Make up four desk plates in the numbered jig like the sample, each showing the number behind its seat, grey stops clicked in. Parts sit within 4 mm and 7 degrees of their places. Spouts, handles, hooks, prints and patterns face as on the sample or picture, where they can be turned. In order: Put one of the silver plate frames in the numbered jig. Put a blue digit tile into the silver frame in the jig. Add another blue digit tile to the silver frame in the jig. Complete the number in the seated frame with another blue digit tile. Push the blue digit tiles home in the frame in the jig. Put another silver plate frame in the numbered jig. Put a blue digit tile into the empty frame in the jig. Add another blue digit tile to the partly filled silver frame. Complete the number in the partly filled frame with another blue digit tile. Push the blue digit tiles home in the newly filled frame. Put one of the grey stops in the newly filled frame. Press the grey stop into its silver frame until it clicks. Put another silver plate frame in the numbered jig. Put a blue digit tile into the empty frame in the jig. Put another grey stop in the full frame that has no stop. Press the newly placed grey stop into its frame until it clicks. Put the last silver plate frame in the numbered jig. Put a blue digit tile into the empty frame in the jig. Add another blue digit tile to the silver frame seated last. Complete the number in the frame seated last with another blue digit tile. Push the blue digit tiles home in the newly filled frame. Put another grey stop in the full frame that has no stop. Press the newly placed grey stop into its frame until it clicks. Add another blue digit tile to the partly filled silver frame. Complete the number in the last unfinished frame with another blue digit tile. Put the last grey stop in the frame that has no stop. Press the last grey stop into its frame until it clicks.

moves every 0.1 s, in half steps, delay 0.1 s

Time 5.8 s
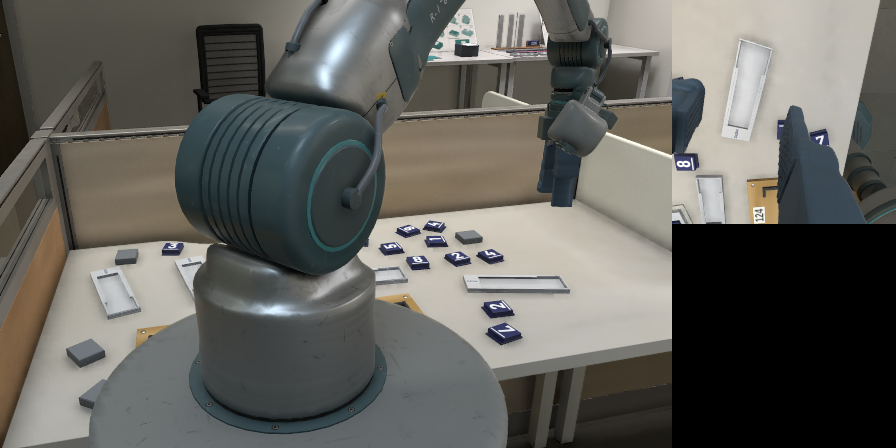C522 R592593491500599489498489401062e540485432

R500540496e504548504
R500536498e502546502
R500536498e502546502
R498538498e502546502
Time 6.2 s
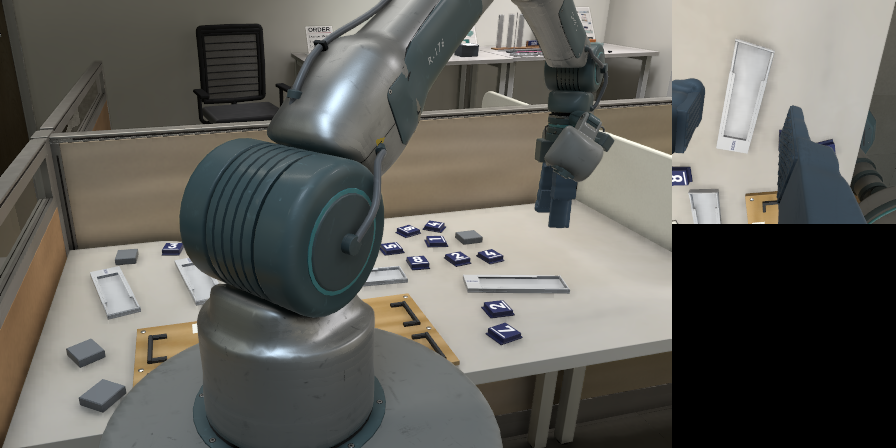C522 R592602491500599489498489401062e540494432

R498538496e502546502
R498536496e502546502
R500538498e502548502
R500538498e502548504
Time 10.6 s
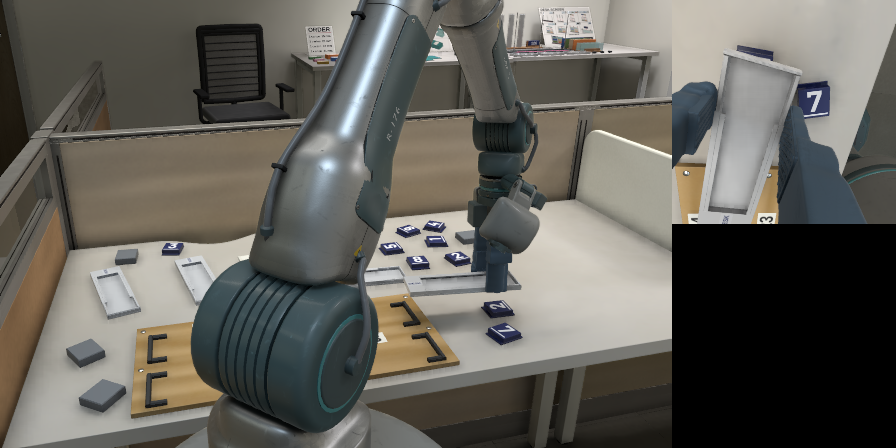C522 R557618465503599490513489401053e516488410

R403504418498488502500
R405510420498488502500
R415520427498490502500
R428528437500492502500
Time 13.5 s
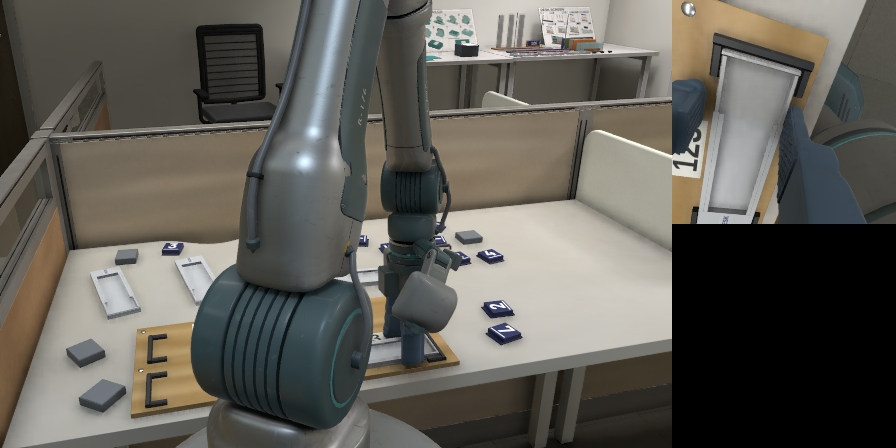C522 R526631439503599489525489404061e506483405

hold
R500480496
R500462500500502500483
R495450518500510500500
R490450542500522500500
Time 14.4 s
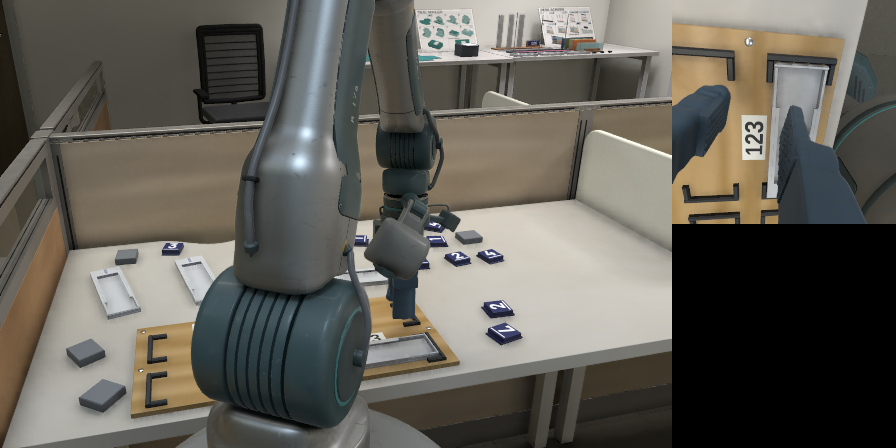C522 R522618457500599487494487401044e502484408

R477496621500560500500
R477498621500562502500
R477498621500560502500
R477498621500560502500
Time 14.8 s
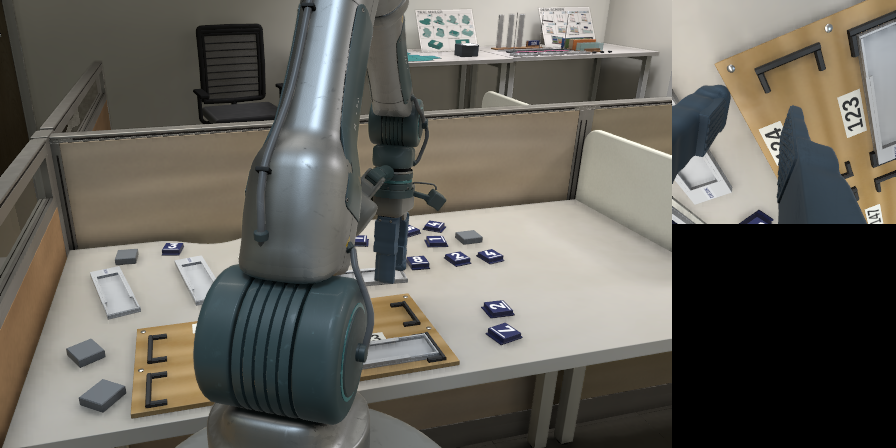C522 R517618484494599487451485414044e503494424

R477500623502560500500
R479500623502560500500
R477498623502560502500
R479500623502562502500
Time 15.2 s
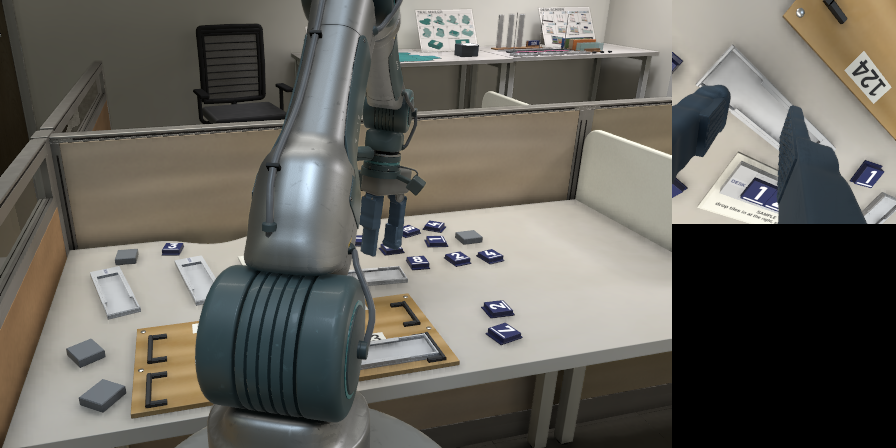C522 R512618511488599490418484444044e503507439

R479504621502562502500
R477510619502560502500
R480518607504554500500
R484526591504544500500
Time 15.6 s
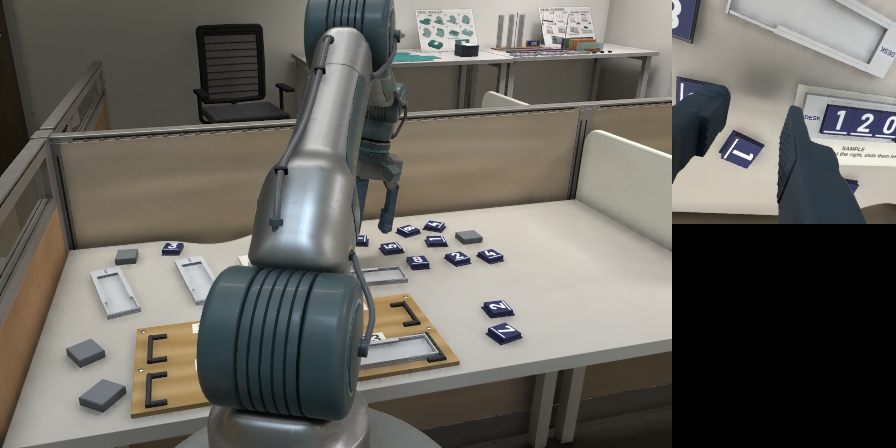C522 R508619537484599496402483486044e503526453

R489528566504532502500
R494526542502522500500
R499514520
R500502504504502500500
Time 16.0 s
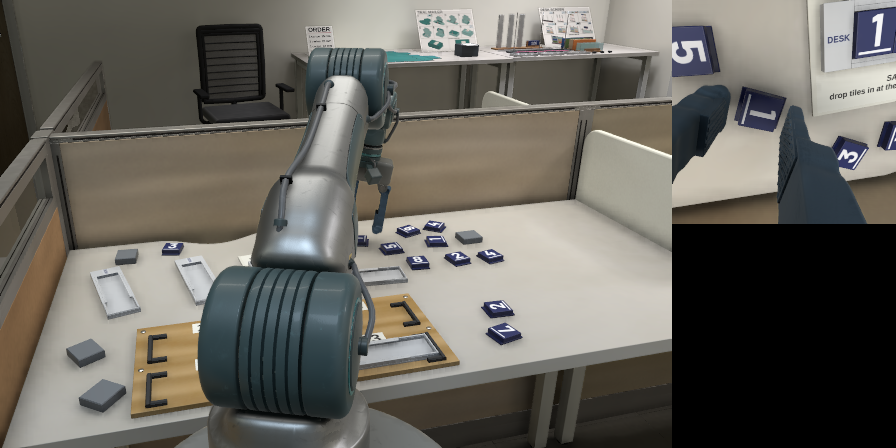C522 R505625550483599500402483508044e502539459

hold
R500496496
R498500498500500500500
R496508498
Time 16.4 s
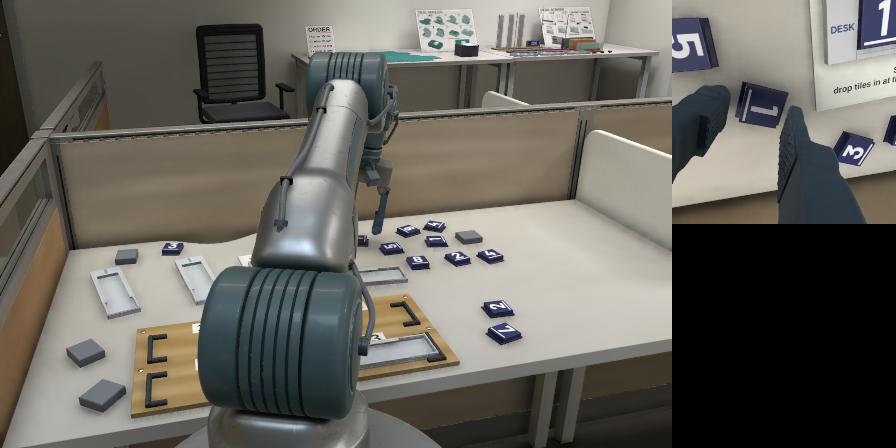C522 R505625550483598501402483507044e502538458

R496518498
R496524496
R498524496
R498514498
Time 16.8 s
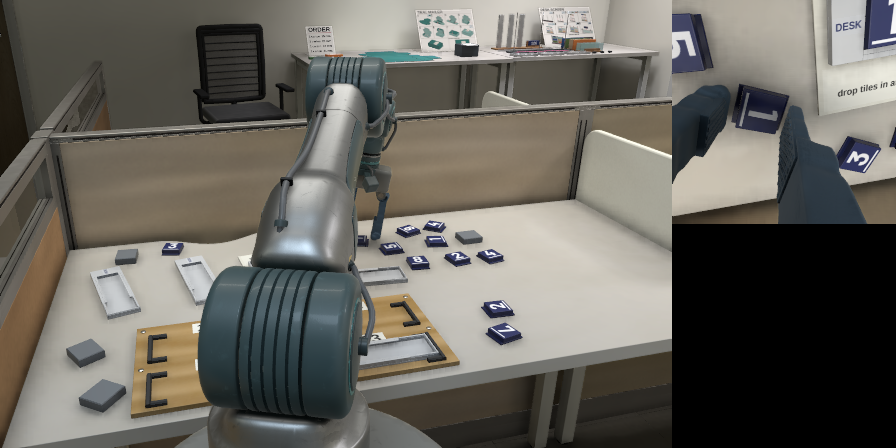C522 R505630550483598501402483508044e502540459

R500504498500500500484
hold
R502498496
hold
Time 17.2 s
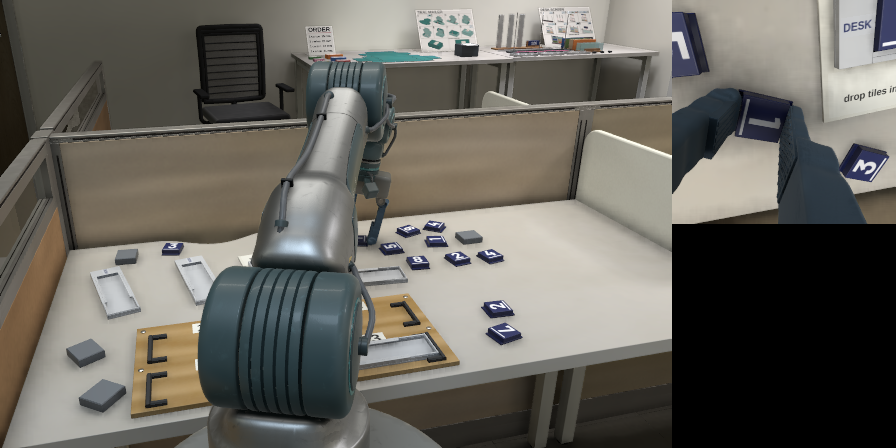C522 R505632550483598501402483508035e502541459

hold
R500498498502502500492
hold
R500498496500500500500
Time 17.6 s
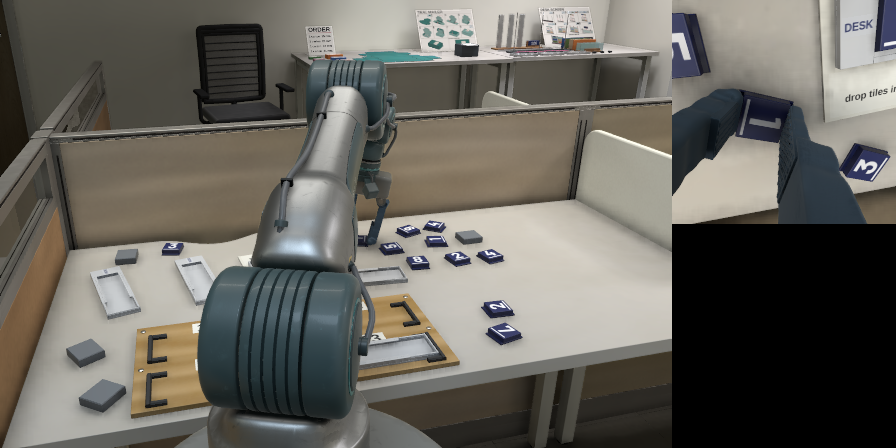C522 R505632550483598502402483508035e502540459

hold
hold
R498478496
R500458492500502500500
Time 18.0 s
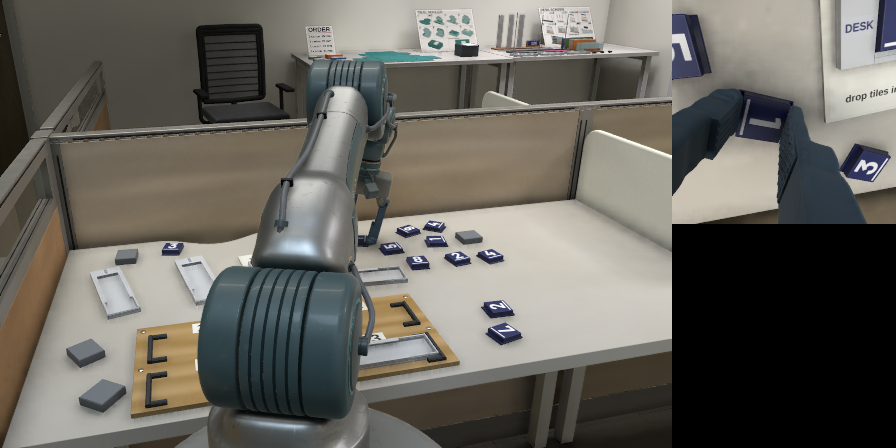C522 R505631550483599501402483508035e502539459

R505444474500508500500
R508446452500516500500
R515454425500526498500
R520468401498534496500
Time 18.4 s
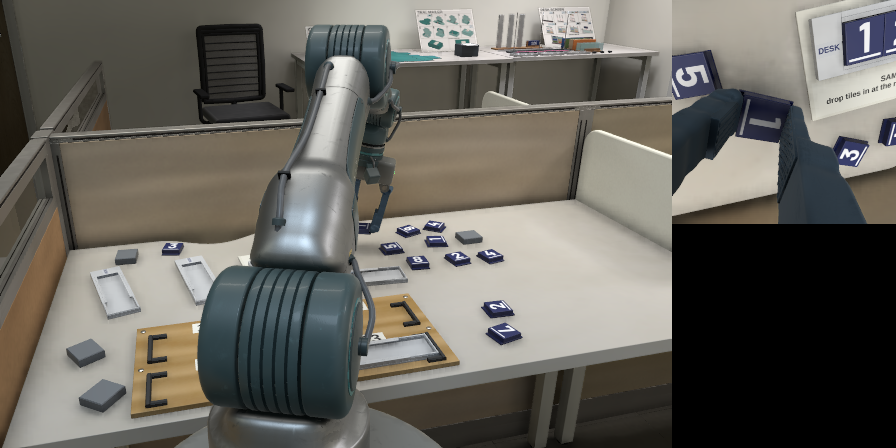C522 R507620541484599504403483520035e503522451

R525480385498540496500
R527488375498544498500
R527494371498544498500
R525498371496544496500
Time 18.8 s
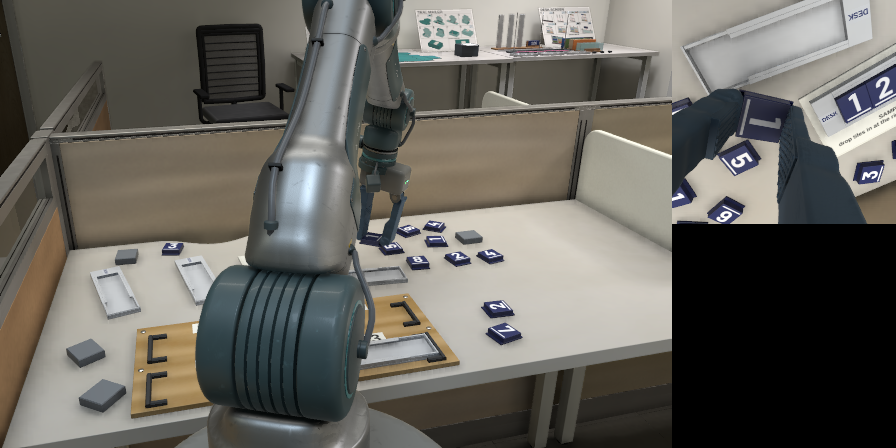C522 R513618515487599509414484549035e504501433

R525498373494544496500
R527498373494544498500
R527498373496544498500
R527498373496544498500
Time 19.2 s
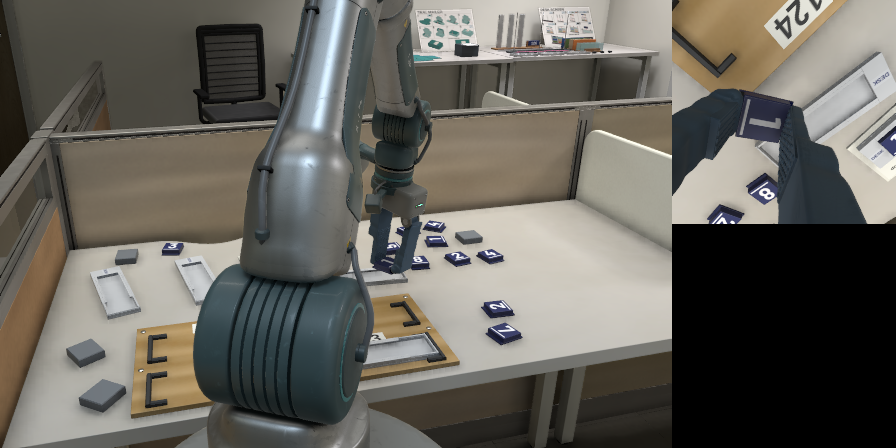C522 R519618488492599510436487575035e504488416

R527502373496544498500
R527508375494544498500
R525514387494540498500
R520520405496532498500
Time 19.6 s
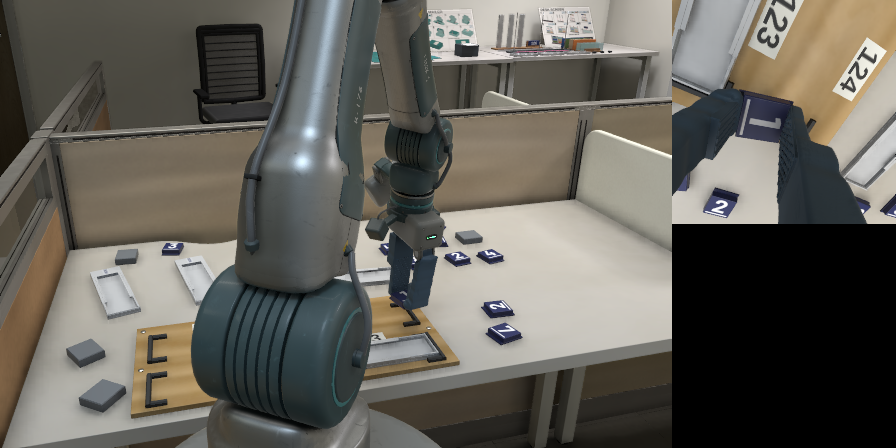C522 R525620462496599511463488592035e504481401

R513522430496522498500
R508520456496514500500
R505510478498508500500
R502502492
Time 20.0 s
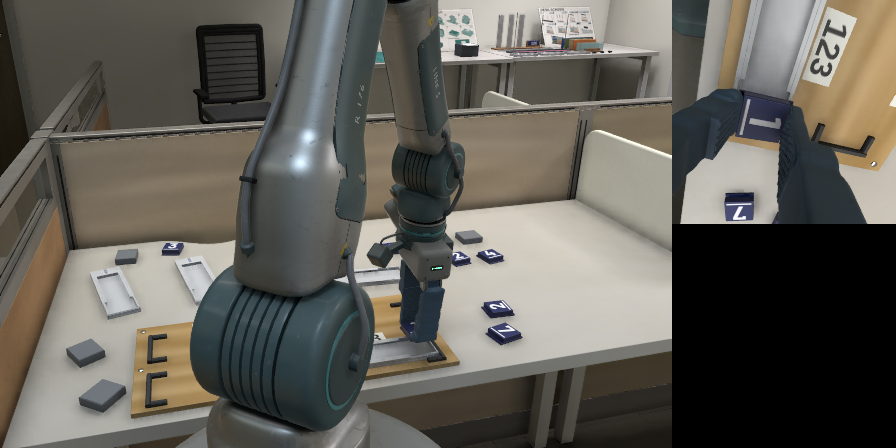C522 R527624451497600510475490596035e505480399

hold
hold
R498506500
R498516500
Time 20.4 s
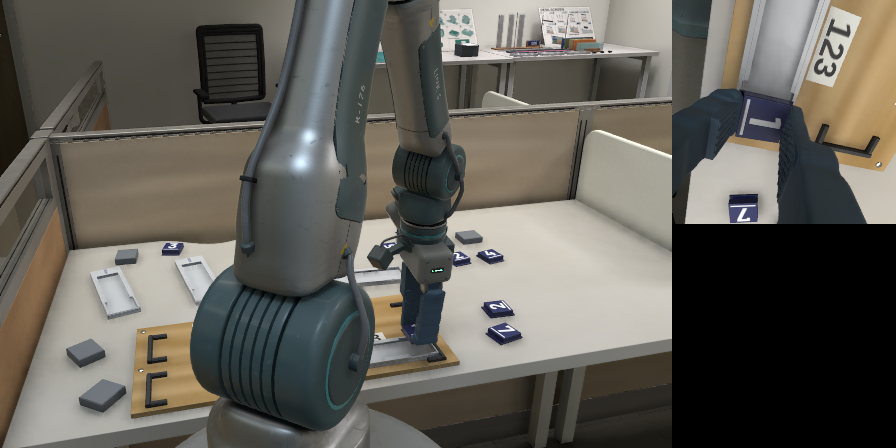C522 R527625451497600509475490596035e506481400

R500520500
R500516500
R498510498
R498504498500500500510
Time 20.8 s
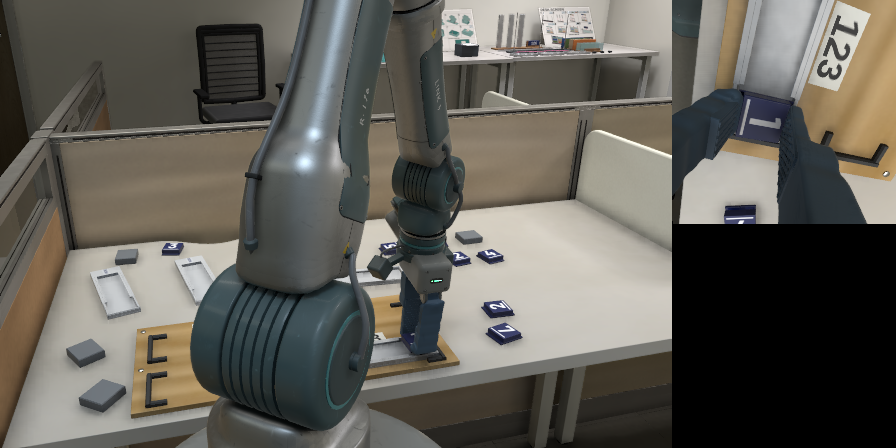C522 R527629452497600509475490596035e507482403

R500498498500500500509
hold
hold
hold
hold
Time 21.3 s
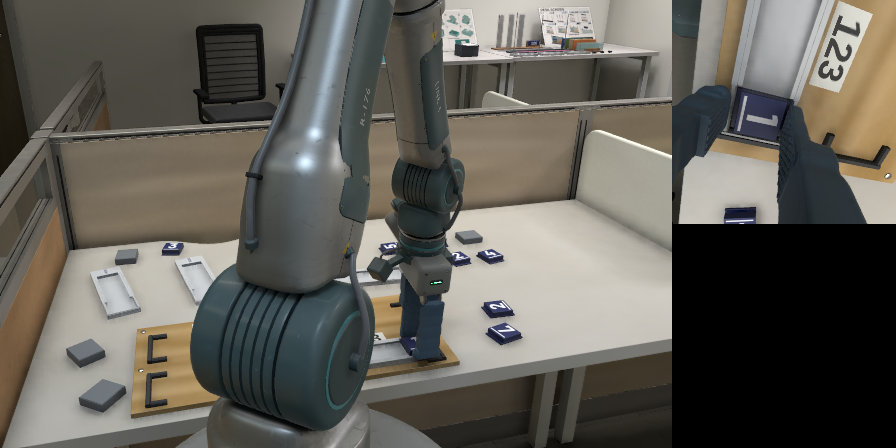C522 R527629452497600509475490596044e507483403

R508490500
R522484501
R542488494
R557496482
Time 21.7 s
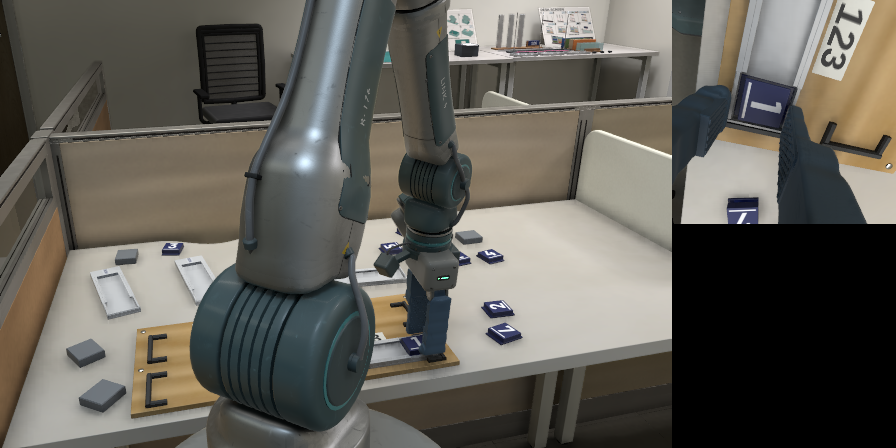C522 R532627452497600509475490596044e509482402

R545504480
R519506481
R493506486
R478502489
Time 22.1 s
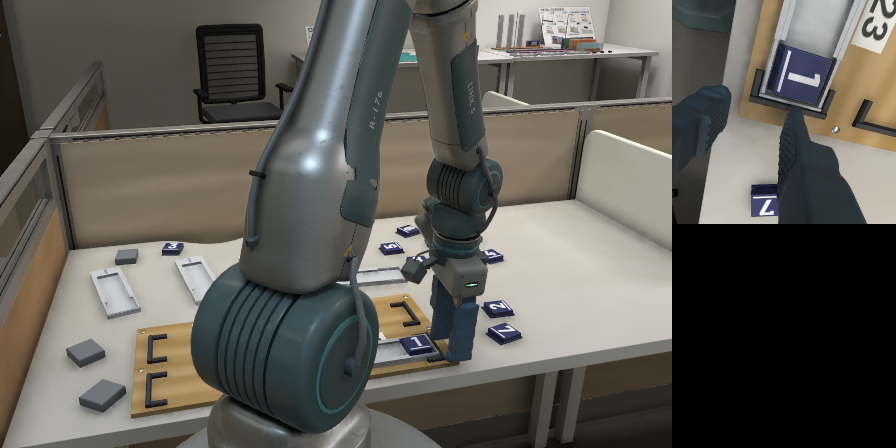C522 R538628448497600509475490596044e512483401

R466498489
R457496486
R453496486
R457498486
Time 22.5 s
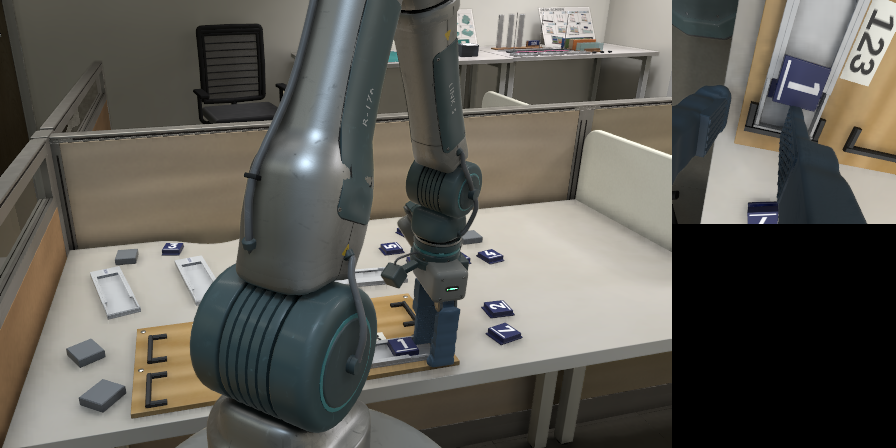C522 R529628446498600509475490596044e508481400

R474498491500500500500
hold
R498498498
hold
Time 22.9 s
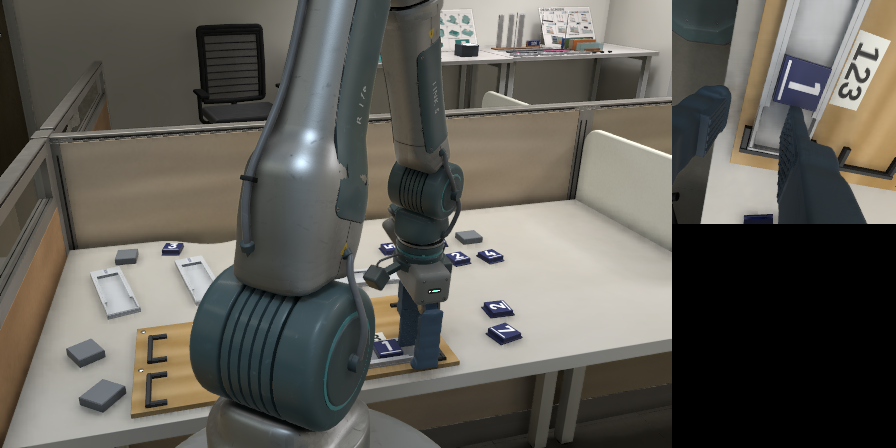C522 R526628445498600509475491596044e506481399

hold
hold
R508482500
R516468505500496500500
R521460513502482500500
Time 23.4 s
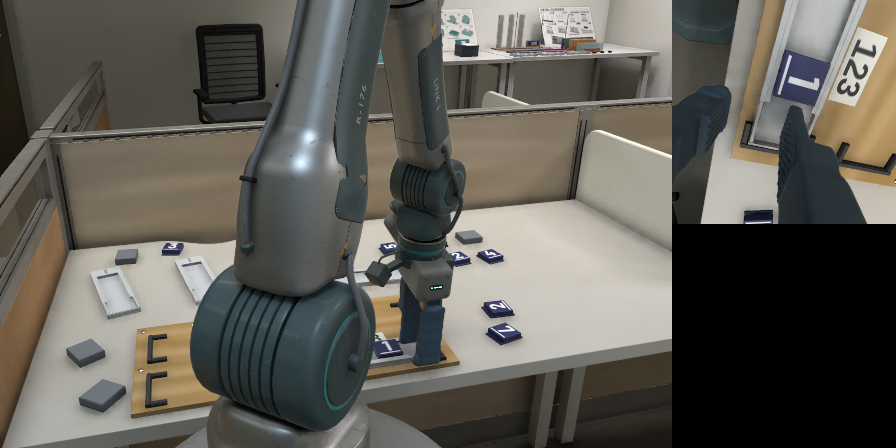C522 R527625445498600509474491596044e506480397

R529460525502466500500
R543468538502444502500
R556478550504426502500
R568488561504416504500
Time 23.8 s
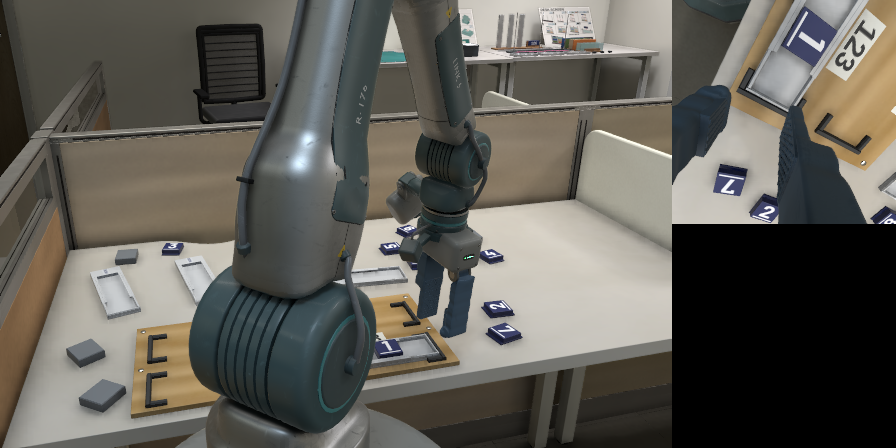C522 R537619454493599509439489578044e509481398

R571492565504408504500
R573500565504406504500
R572508563504406504500
R564518557502416504500
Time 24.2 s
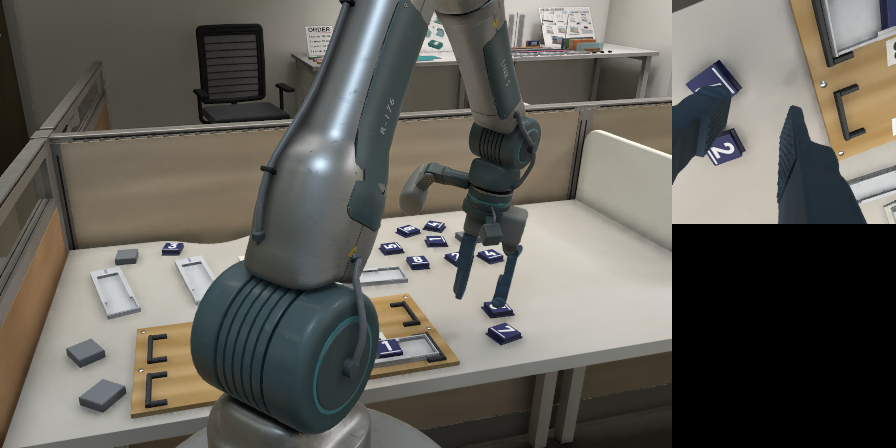C522 R553619468485599503403485520044e521490411

R554526548502430504500
R537526534502450502500
R523524519500468500500
R510512508500484500500
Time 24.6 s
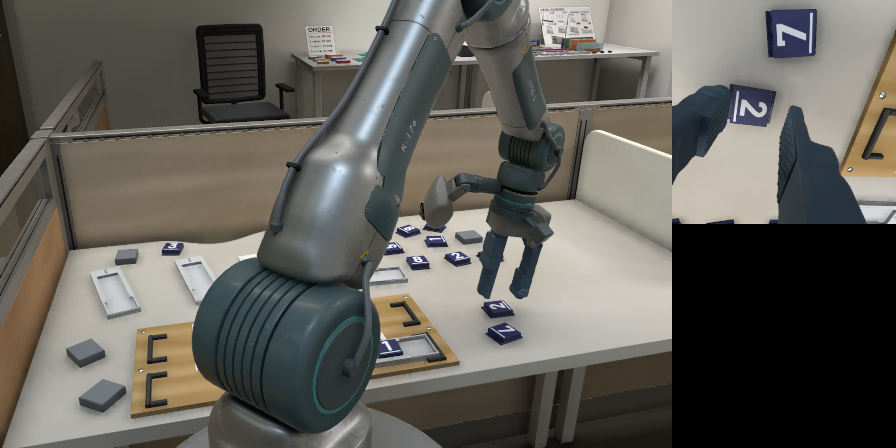C522 R562625476483598496404482480044e529500420

hold
R500498498502500498500
hold
hold
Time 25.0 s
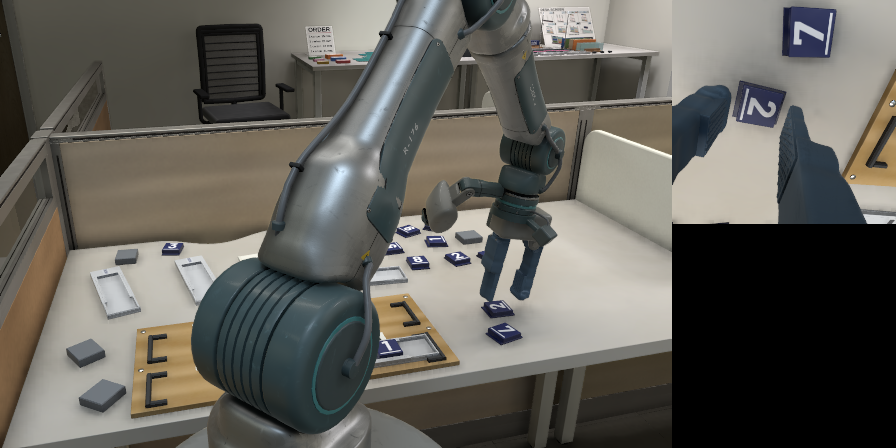C522 R562626477483599496404483478044e530501421

R498508498
R498518498
R498524498
R500524498
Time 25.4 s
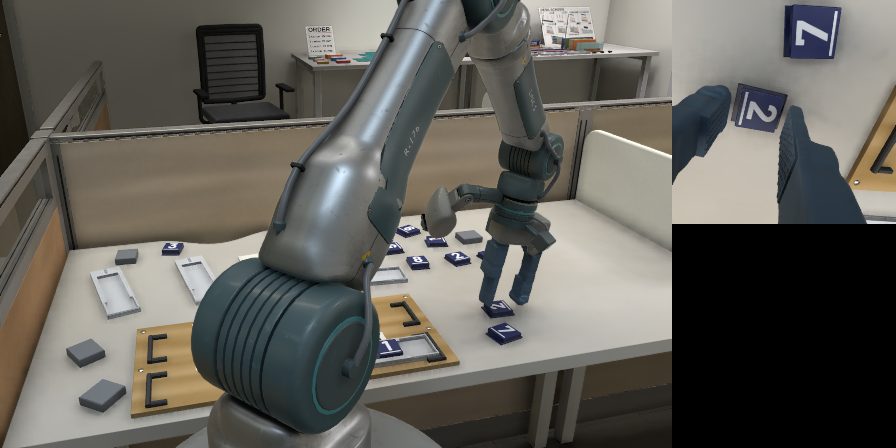C522 R562629477483599496404483478044e531503422

R500514498
R500504498500500500485
hold
R500498498
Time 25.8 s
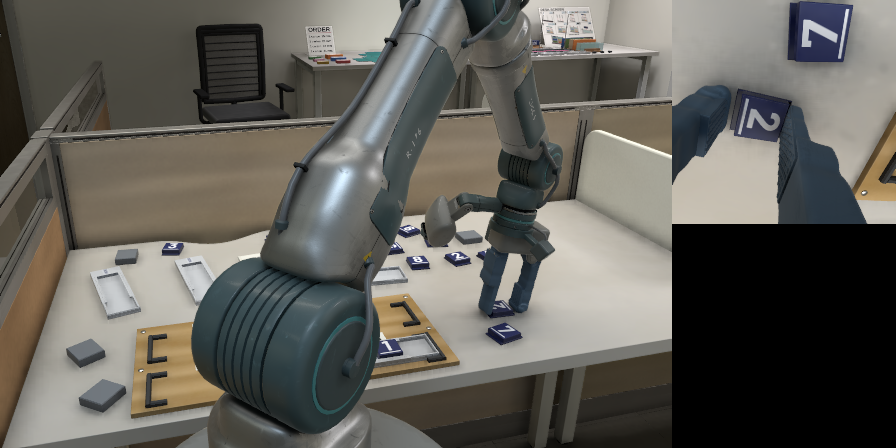C522 R562632477483598496404483478036e531504423

hold
R500500498
R500498498500500500492
hold
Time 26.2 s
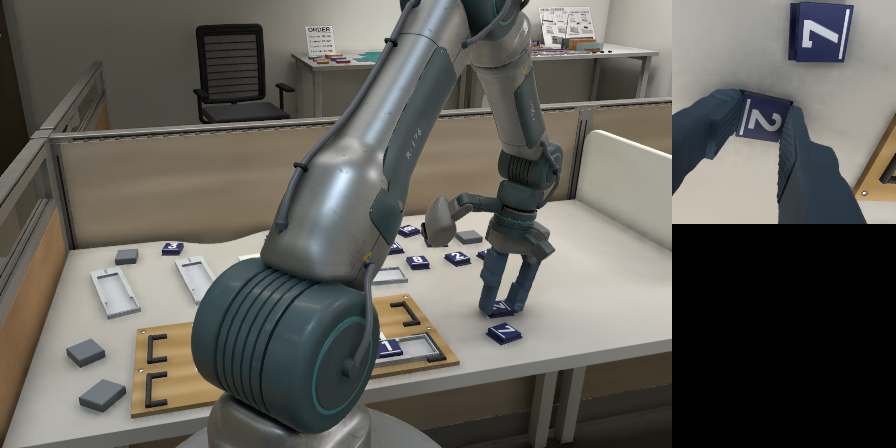C522 R562632477483598496404483478035e532504423

hold
hold
R498478496500502500500
R496458494500506500500
R484446487500518498500
